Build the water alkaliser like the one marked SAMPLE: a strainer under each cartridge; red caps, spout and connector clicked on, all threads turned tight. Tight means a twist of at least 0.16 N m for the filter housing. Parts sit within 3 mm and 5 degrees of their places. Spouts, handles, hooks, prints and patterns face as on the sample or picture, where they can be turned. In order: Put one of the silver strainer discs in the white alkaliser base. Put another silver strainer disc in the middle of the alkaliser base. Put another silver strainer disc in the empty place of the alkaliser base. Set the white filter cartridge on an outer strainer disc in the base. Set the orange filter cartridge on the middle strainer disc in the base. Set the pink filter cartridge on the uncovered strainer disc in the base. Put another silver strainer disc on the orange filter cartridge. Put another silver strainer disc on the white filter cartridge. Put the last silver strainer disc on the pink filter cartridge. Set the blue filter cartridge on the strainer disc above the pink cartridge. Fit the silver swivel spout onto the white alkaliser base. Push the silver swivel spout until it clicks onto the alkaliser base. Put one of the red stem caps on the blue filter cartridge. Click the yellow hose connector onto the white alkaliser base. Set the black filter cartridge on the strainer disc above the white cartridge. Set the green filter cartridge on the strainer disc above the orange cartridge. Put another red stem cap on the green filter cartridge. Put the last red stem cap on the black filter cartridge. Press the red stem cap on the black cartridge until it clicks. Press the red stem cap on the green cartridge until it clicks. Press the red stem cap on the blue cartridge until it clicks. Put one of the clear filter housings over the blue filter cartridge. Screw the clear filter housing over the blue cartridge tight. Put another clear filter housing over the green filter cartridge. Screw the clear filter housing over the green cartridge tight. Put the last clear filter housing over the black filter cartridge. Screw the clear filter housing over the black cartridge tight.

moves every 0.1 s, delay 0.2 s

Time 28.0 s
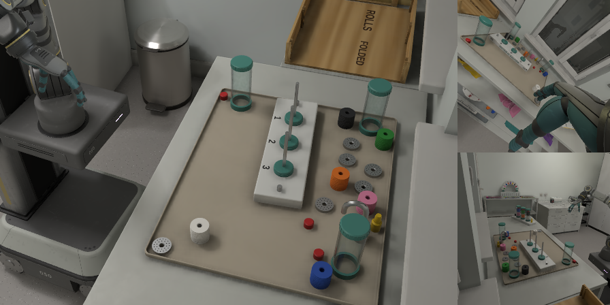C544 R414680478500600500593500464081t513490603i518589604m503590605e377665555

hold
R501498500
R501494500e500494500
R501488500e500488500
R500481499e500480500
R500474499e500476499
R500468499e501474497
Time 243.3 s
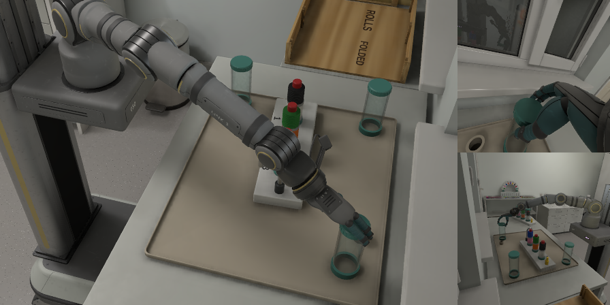C544 R560706413546588514550488414055t513505605i520573606m505572605e464651474

Rt500505500i499498500m500498500
Rt500516499i499494500m500494499
R500495500t501526496i499489499m500489497
R500486500500499500500t501528495i499487499m500487497
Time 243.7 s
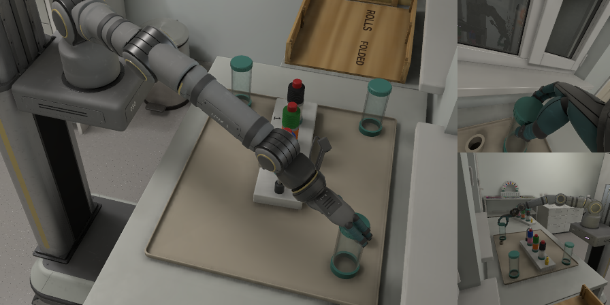C544 R560706412546588514550488414050t513507605i520571606m505569605e464652474

R499472501500494500500t501528494i499485498m500485496
R498458504500487500500
R496447509500479500500
R492441516500473499500t502528494
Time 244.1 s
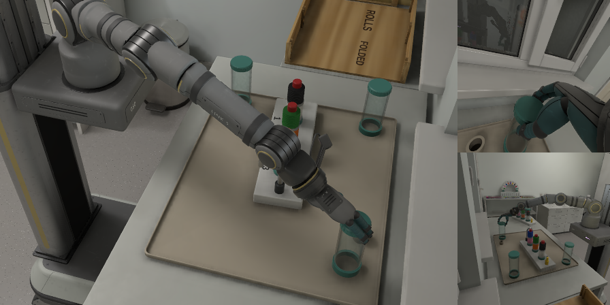C544 R560702413545588516552488416047t513509605i520570606m505569605e462649473

R489442524500468499500
R486445532500465499500
R484452539500464500500
R482458543501464500500
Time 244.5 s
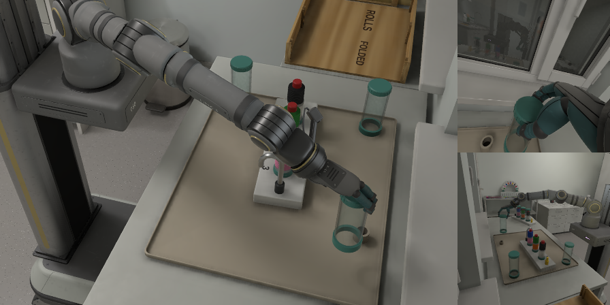C544 R558683418539588528575488435047t512509605i520570605m505568605e458644471

R480465546501464500500
R479470549501463500500
R479475552501463500500
R478479554501463500500
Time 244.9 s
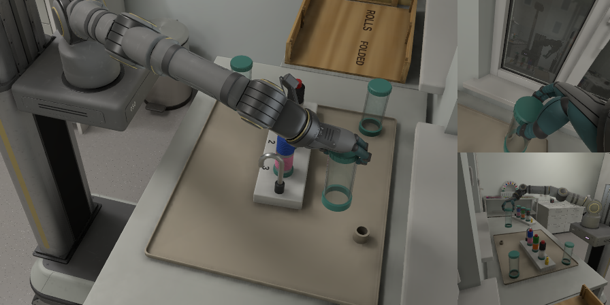C544 R552671430527588540593488464047t512509605i520570605m505568605e457641471

R477483556501463500500t503528494
R476487559500464500500
R475492560500466500500e483484495
R476496560500469500500e481483495
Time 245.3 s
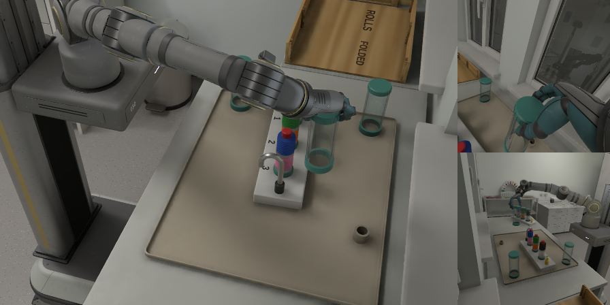C544 R543663450506588548599487510047t512509605i520570605m505568605e454636471

R478501552501474501500
R483506541501480501500
R489508527501487501500
hold
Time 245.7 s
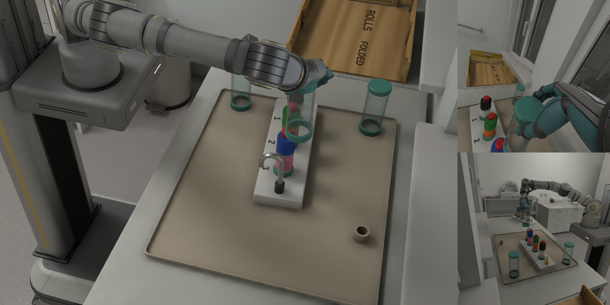C544 R535662468490588547590487542047t513509605i520570605m505568605e449632470

hold
hold
hold
R500500500
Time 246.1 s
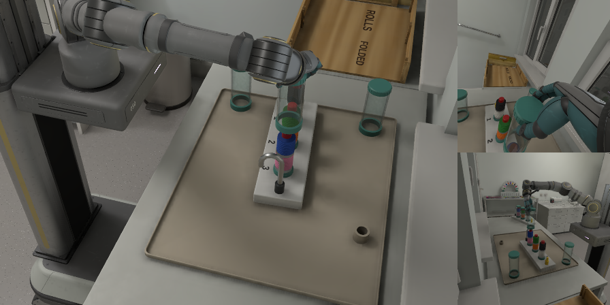C544 R533664473486587546586488549047t513509605i520570605m505568605e448631469

hold
R500500500
hold
R500500500
Rt504528494
R500500500
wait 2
R500504499
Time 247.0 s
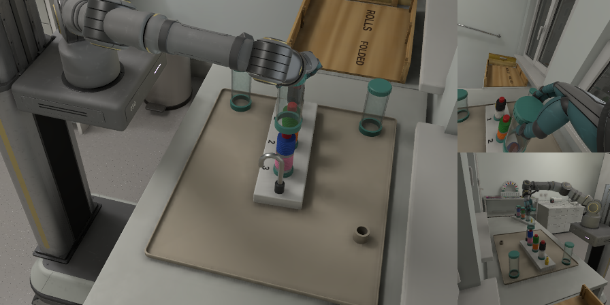C544 R533664473486587547586488549047t514509605i520570605m505568605e448631469

R500508498499500501500
R500512498
R500513499
R500513500t501528494
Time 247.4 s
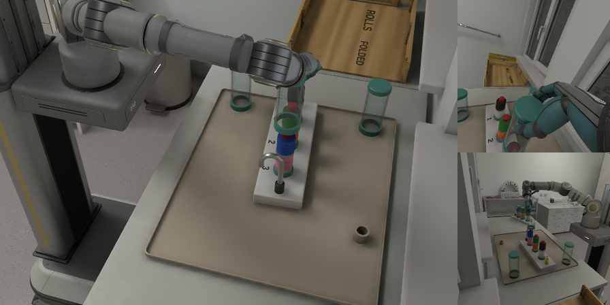C544 R533665472486587546586488549047t515509605i520570605m505568605e448632469

R500514500
R500515499
R500518500
R500523500
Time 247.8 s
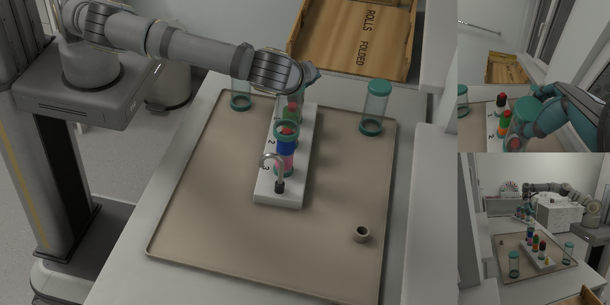C544 R533670472485588546586489549047t515509605i520570605m505568605e448633468

R500529500
R500534500t500528494
R500537500
R500537500
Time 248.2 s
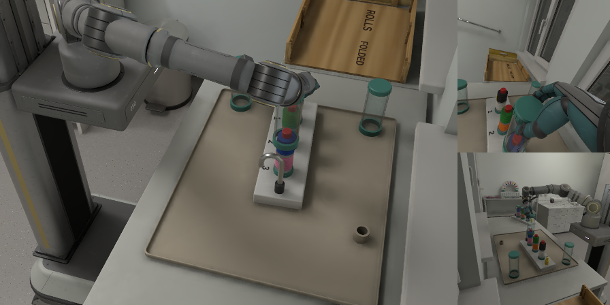C544 R533677472485588546586489549047t515509605i520570605m505568605e447635467

R500537500
R500534500
R500529500
R500519500
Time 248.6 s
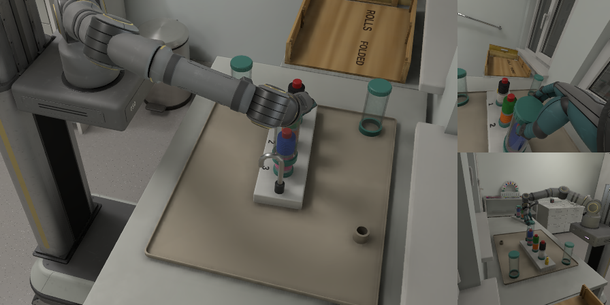C544 R533689472485588546586489549047t513509605i520570605m505568605e448640466

hold
hold
hold
R499502498500510500500t500525495i498487498m499487497
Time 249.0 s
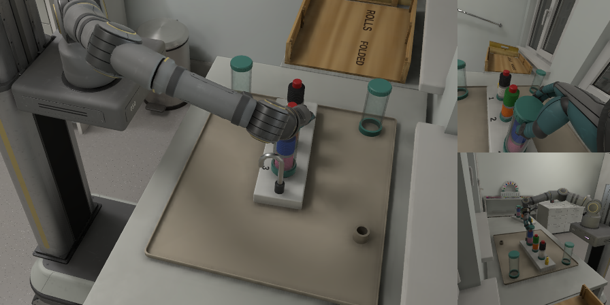C544 R533697473485588546586489550047t514509605i521570605m506568605e448643465

R498502498500522500500t500523496i499488499m499488498
R497501499500537500500t499522496m499489498
R496501499500548500500t498521496i499489499
R495501500500555500500t498520497m500490498
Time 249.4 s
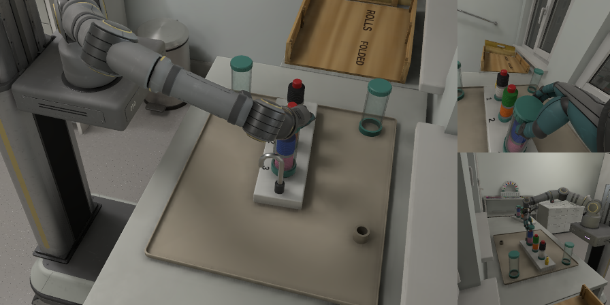C544 R533697472489588547590489542048t515509605i521570605m505568605e445641464

R494502501501558500500i498490499
R494502502501558501500t499520497m500491498
R495503503501558501500i499491499
R495503504500558501500
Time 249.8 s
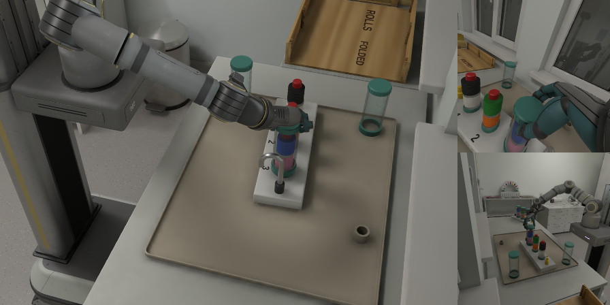C544 R533697473516588546599489488048t513508605i521570605m505568605e430626466

R496503504499559500500
R497502504499559500500
R498501504499559500500e542484549
R499501504500559500500e540501530
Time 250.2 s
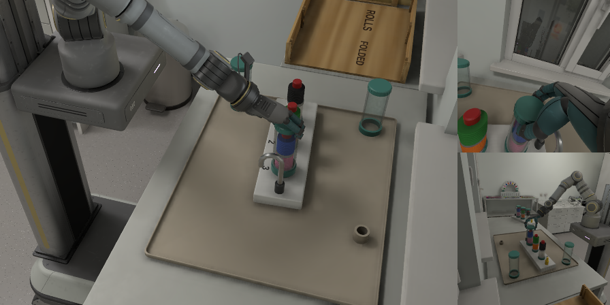C544 R532697473540587528571490430048t513509604i521570605m505569605e435609482

R499502504500559501500t501518498e541514514
R500502505500558502500e545524507
R500502506500558502500e549532504
R502503506500558502500
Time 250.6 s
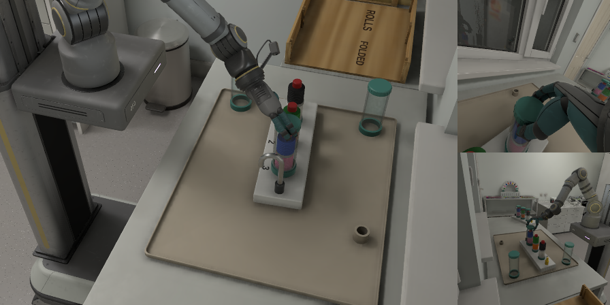C544 R532697473549587493505489401048t512508604i521570605m505568605e451608495

R503503506501559501500
R504503505500559501500
R504503505500557500500t501515499i499494500m500493499
R504503504500550501500t500505500i500498500m500498500
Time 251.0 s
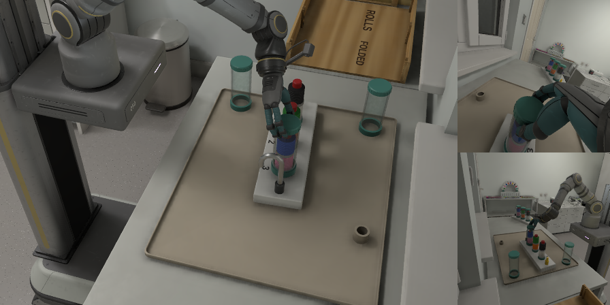C544 R532697473536588468450489414048t513508604i521570605m505568605e463617496

R504503503500540500500t500499500i500501500m500501500
R503502502500525500500t499498500
R501502501t499497500i500501500m500501500
R501501501500504500500t499497500i499501500m500502500
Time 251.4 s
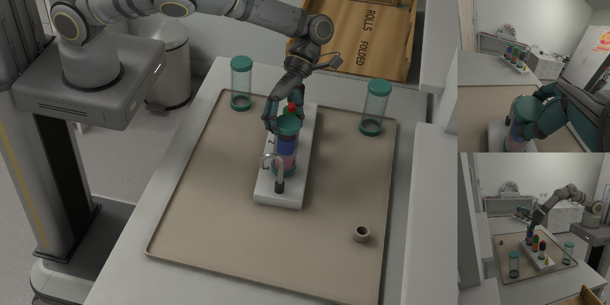C544 R533697474510588453409489460051t513507604i521572605m506570605e478637502

Rt500494500i499505500m500506500
R500500500t500492500i499510500m500510500
Rt500494500m500508500
Ri500504500
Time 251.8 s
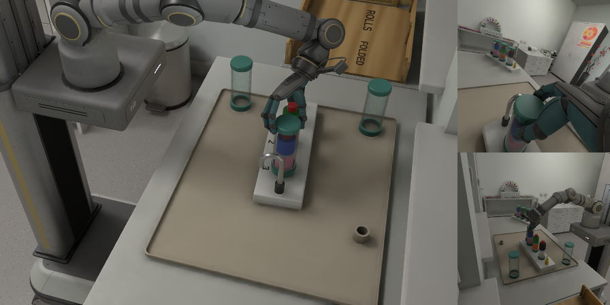C544 R533698475507588452407489466056t513504604i521574605m506572605e478639503

Ri500499500
R500496499502494499500
R500488497506482498500
R498484495511466497500
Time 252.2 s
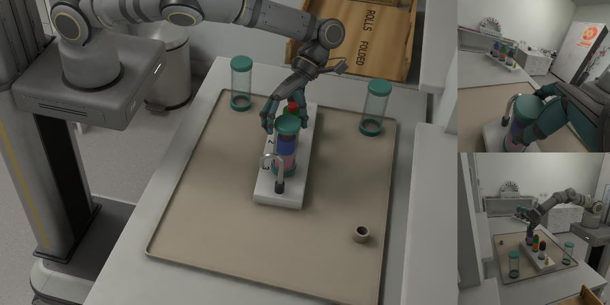C544 R533698475507588452407489466069t512498604i520581605m506580605e478638502

R496484494516451497500
R496490495519440499500
R496494495521434502500e438451473
R498498496521432506500
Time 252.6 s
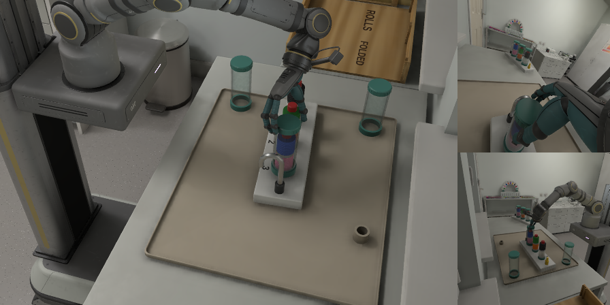C544 R533694473525592470426498433069t512498604i520580605m506580605e465620495

R500499495519432509500
R502500496517432512500
R504501496514432515500
R505503497511431517500t500505500i500495500m500495500
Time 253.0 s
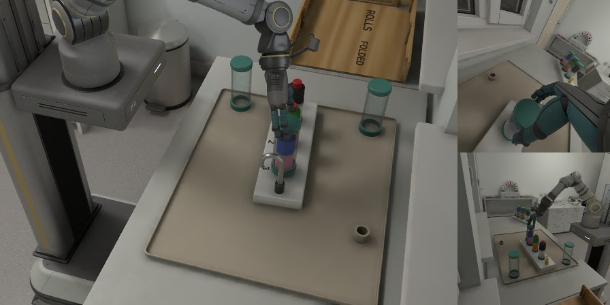C544 R532693474524596512493515401069t512498604i520580605m506580605e448612486

R506507498508431518500
R505510499505436517500t500505500i500495500m500495500
R504512500502445514500t500505500i500495500m500495500
R502510500501460509500t500505500i500495500m500495500
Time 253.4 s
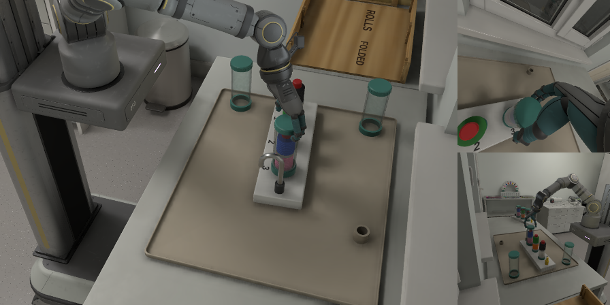C544 R533694474487595529559531425061t513502605i520576605m506576605e447621475

R501506501500477505500t500505500i500495500m499500500
Rt500503500i500499500m500499500
Rt500511500i499496500m500496500
Rt500517499i499493500m500492499
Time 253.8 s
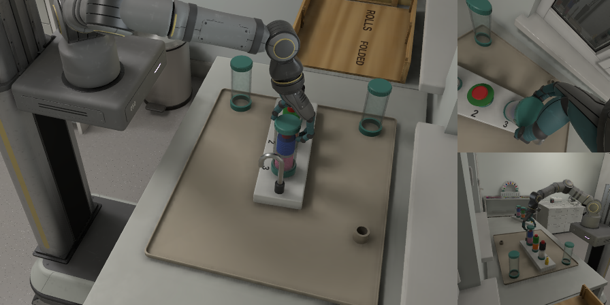C544 R533697473467592519581538455056t513504604i520573605m505573605e449627472

Rt500519499i499491500m500491499
R499502500500502500500t500520498i500490500m500490499
R499502500500513501500
R498502499500527501500
R498502499501545501500
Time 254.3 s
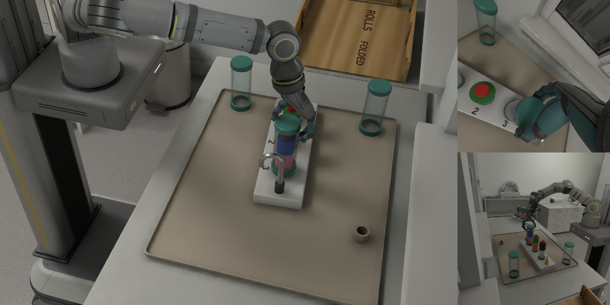C544 R533697473467592518581538456054t513506604i520572605m505572605e449627473

R497503498501559501500
R496503499501568501500
R496503499500572501500
R496502500500573501500
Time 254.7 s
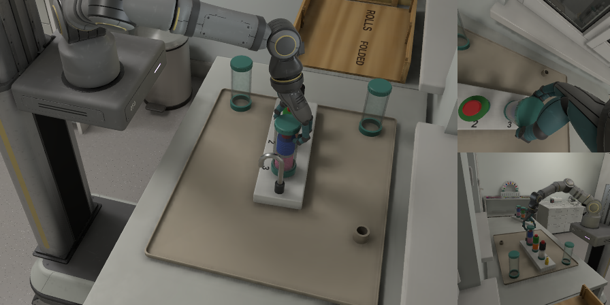C544 R533697473476592531559539429054t512506604i521572605m505573605e451624475

R496502501500573501500
R496503502501573501500
R496503502501573501500
R497503503501574501500
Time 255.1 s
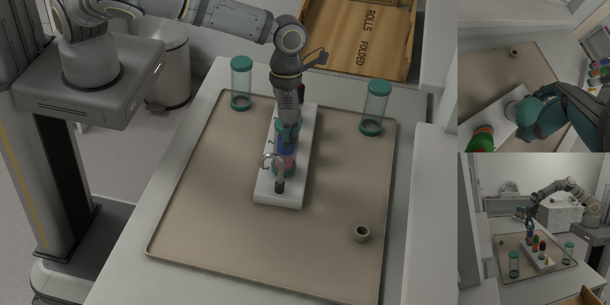C544 R533697473509592538480539410054t512506604i521572605m505573605e456622482

R498503504501574501500
R498502504501573500500
R499502504500573500500
R500503504500573500500t502519499i498490500
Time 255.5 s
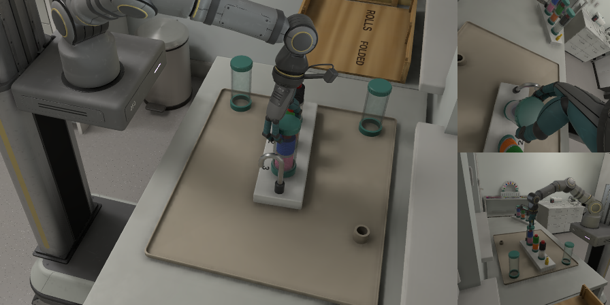C544 R533697473532592523426539446054t512506604i521572605m506573605e460624484

R501503504500573500500e506514495
R502503504500573500500e501517488
R503503503500573500500e497517484
R503502502500574500500e494514483
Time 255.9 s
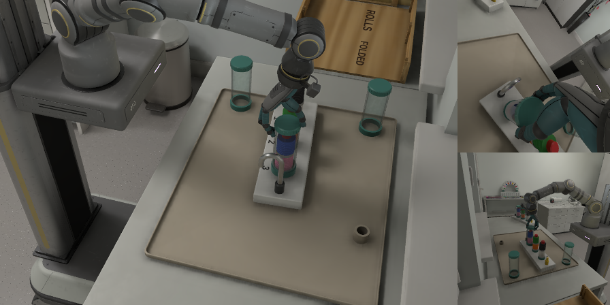C544 R532697473538592493409539517054t513506605i520572605m506572605e463627485

R504503501500574500500e491510484
R504503501500574500500e488506485
R504503500500573500500e486502486
R504503499500573500500e485497489
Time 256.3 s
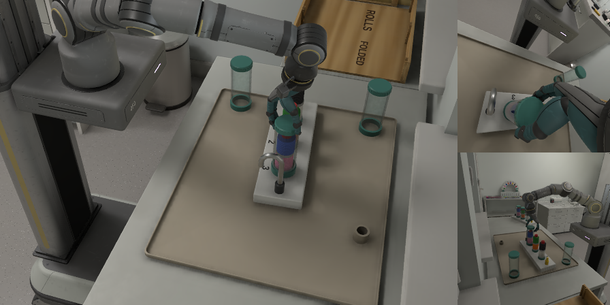C544 R532697474521592467450539578054t513505605i520571605m505572605e462632480

R504503498499573500500e484494490
R504502497499574500500
R503502497499574501500
R502503496500573501500
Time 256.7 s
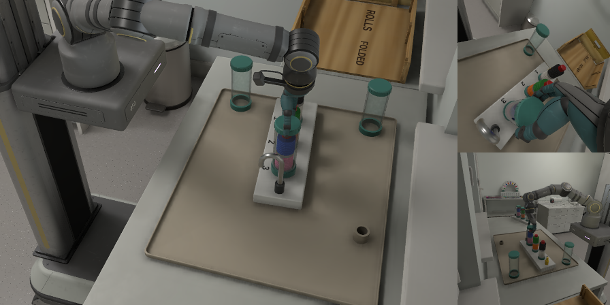C544 R533697474491592463522538590054t513505605i520571606m505572605e458631476

R501503496500571500500t501515499i499493500m500494499
R500503496500563500500t500505500i500498500m500498500
R500502497499552500500t500499500i500501500m500501500
R499502497500533501500i500502500m500501500
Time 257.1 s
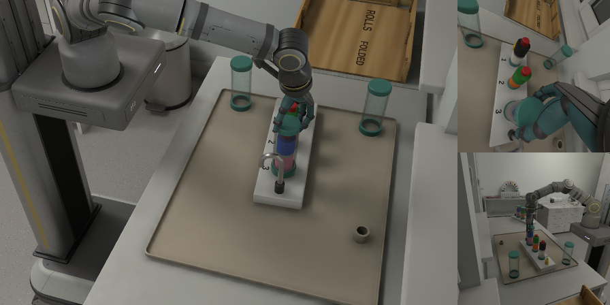C544 R533697474466592482580539546054t513505605i520571606m505572605e454625478

R499502498499517501500t501498500i500502500m500502500
Rt501498500i500503500m500502500
Rt501495500i500507500m500507500
R499500500500501500500i500507500m500507500
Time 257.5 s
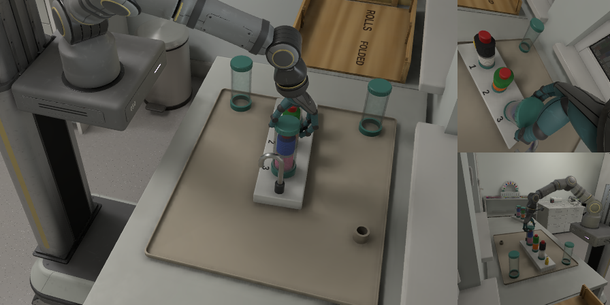C544 R533698473461592499592539506058t512503604i520573605m505574605e454620481

Rt500497500
Ri500501500m500501500
R500497500500493500500
R500494501500481500500
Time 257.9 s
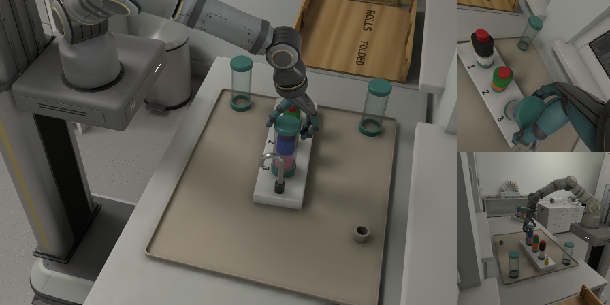C544 R533698473461592499592539504070t513498604i520581606m505581605e454620481

R500491501500463500500
R499492502500446500500
R499494502500434500500
R498497502500428500500
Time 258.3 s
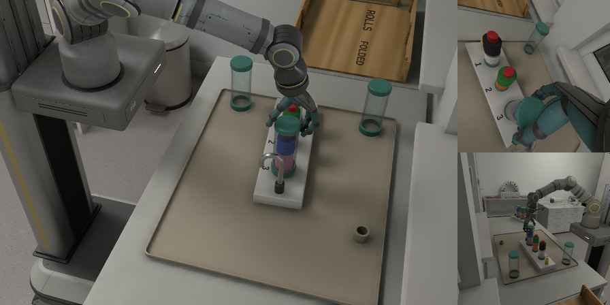C544 R533697474462592492590539519070t513498604i520580606m505580605e453621480

R497498502500427500500
R497499501500426500500
R497500501500426500500
R497500500500425500500
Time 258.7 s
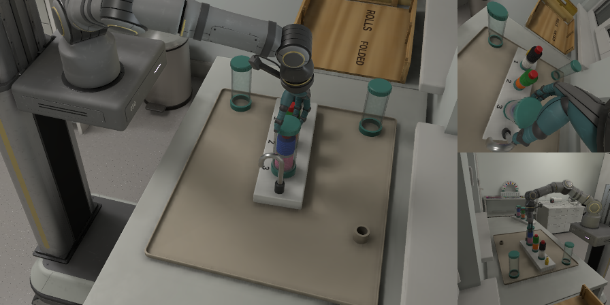C544 R533695473482592465543539581070t513498604i520580606m505580605e457630476

R496500500500426500500
R496500499500426500500
R497500498500426500500
R498500497500426500500
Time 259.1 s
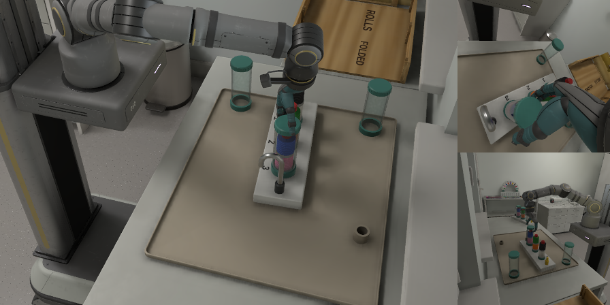C544 R533695473514592463468539586070t513498604i520580606m505580605e461634477

R498499497501426500500
R499499497500426500500
R499499496500426500500
R500500497500425500500e491497494
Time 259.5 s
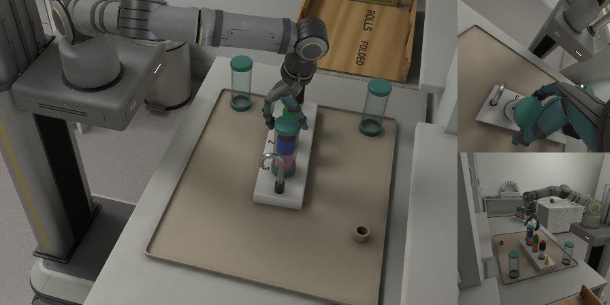C544 R533695473535592482418539542070t513498604i520580606m505580605e462635477

R501500497500425500500
R502500497500425500500
R502500497500426500500
R503499498500426500500
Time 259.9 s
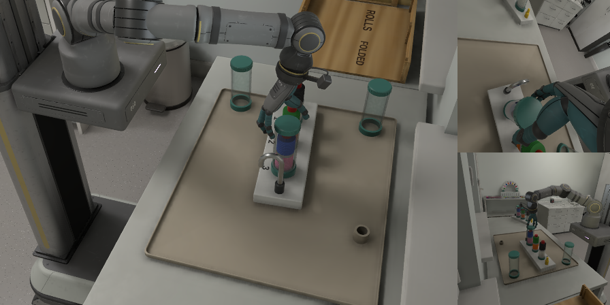C544 R533695473537592514414539467070t513498604i520580606m505580605e459634476

R503499498500426499500
R503499499500426499500
R503500500500426500500e483507486
R503500501500426500500
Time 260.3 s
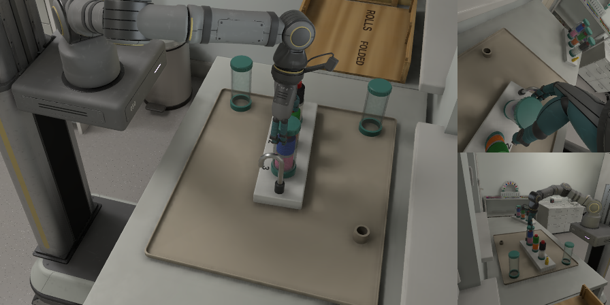C544 R533695473514592537468539414070t513498604i520580606m505580605e455632473

R503502501500426500500t500505500i500496500m500495500
R503504501500426500500
R502507502500431500500t500505500i500496500m500495500
R502508502500441499500t500505500i500496500m500495500
